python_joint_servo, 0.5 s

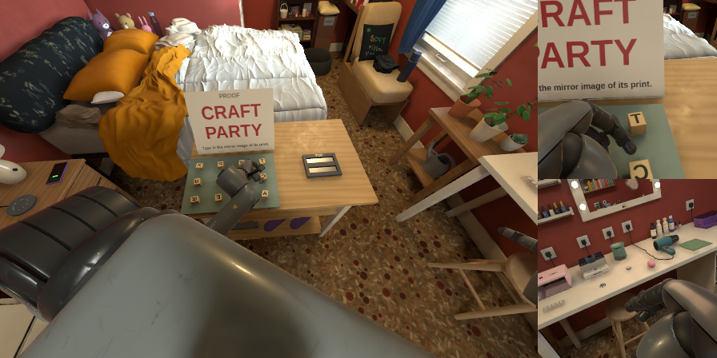R joints 5 138 -17 144 -130 65 10, 420 -410 1079, 76 -4 -65, -10 -99 -6, 96, tips 17 -13 122, 29 106 123, 6 107 125, -18 107 121. L joints -26 13 -16 123 -14 -56 80, 453 250 840, 35 -40 -85, -65 -76 8, 23, tips 17 -19 124, 26 -73 125, 6 -44 75, -13 -40 67. Torso joints 707. Base. Head 27 58. Camera 112 32 1448, 48 25 -84, 46 -89 0
right.servo_j([0.081, 2.401, -0.300, 2.509, -2.263, 1.126, 0.179])
right.gripper.move(0.096)
right.move_thumb(0.017, -0.013, 0.122)
right.move_index(0.029, 0.106, 0.123)
right.move_middle(0.006, 0.107, 0.125)
right.move_ring(-0.018, 0.107, 0.121)
left.servo_j([-0.454, 0.225, -0.281, 2.142, -0.251, -0.977, 1.401])
left.gripper.move(0.023)
left.move_thumb(0.017, -0.019, 0.124)
left.move_index(0.026, -0.073, 0.125)
left.move_middle(0.006, -0.044, 0.075)
left.move_ring(-0.013, -0.040, 0.067)
torso.move(0.707)
base.move(0.000, 0.000, 0.000)
head.move(0.479, 1.004)

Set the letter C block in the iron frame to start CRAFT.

right.servo_j([0.080, 2.400, -0.300, 2.509, -2.263, 1.127, 0.179])
left.servo_j([-0.438, 0.248, -0.307, 2.104, -0.271, -0.959, 1.452])
left.move_index(0.025, -0.073, 0.125)
